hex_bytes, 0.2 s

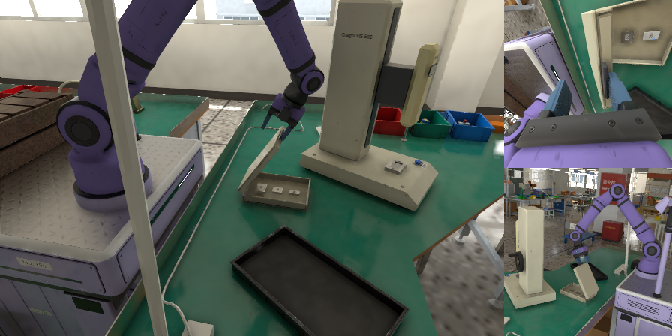R 73 367 858, -44 89 11, 87 45 -22, 61. Camera 614, 0 51 86, 100 0 0

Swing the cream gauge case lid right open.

8045F58327477EA8085AF
